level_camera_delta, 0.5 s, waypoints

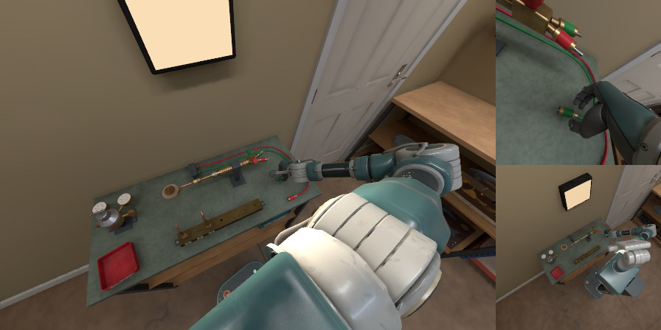R 176 719 435, 1 100 0, -7 0 100, 30, tips 15 24 124, 24 70 125, 6 69 125, -10 40 66, -21 39 59. Base. Head -35 55. Camera 751, 0 82 57, 100 0 0

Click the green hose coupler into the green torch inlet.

R498517500500500501486t500507500i500492500m500491500r500500500l500500500 B500500500
